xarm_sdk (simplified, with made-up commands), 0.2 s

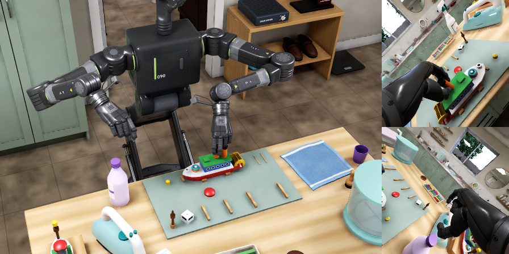R 500 -307 302, 31 15 -94, 85 41 34, 39, tips 15 10 115, 15 84 116, 7 43 74, -10 40 66, -21 39 59. L 482 41 120, 16 -7 -98, -92 34 -18, 13, tips 15 -34 124, 24 -61 125, 5 -63 124, -10 -43 56, -22 -42 51. Base. Camera 1788 -594 1429, -71 29 -64, 37 93 1
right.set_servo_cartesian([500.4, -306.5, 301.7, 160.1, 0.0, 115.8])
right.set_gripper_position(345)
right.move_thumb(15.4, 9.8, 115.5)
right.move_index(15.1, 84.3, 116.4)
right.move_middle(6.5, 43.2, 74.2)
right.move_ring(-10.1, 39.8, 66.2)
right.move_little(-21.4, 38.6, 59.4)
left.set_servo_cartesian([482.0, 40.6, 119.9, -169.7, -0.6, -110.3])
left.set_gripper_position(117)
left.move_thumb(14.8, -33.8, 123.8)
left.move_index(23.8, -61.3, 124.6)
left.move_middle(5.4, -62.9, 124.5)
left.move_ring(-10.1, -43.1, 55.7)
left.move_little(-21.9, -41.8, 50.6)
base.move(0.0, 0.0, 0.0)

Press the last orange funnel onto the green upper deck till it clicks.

right.set_servo_cartesian([500.4, -306.6, 301.7, 160.1, 0.0, 115.8])
right.set_gripper_position(347)
right.move_thumb(15.3, 9.7, 115.4)
right.move_index(14.8, 84.6, 116.0)
right.move_middle(6.5, 43.2, 73.7)
right.move_ring(-10.1, 39.8, 66.3)
right.move_little(-21.1, 38.6, 59.4)
left.set_servo_cartesian([481.7, 40.3, 119.8, -169.7, -0.5, -110.3])
left.set_gripper_position(1)
left.move_thumb(16.6, -60.7, 112.7)
left.move_index(21.5, -49.3, 120.4)
left.move_middle(5.3, -50.3, 118.9)
left.move_ring(-10.4, -42.5, 56.0)
left.move_little(-21.2, -41.0, 51.3)
base.move(0.0, -0.1, 0.0)
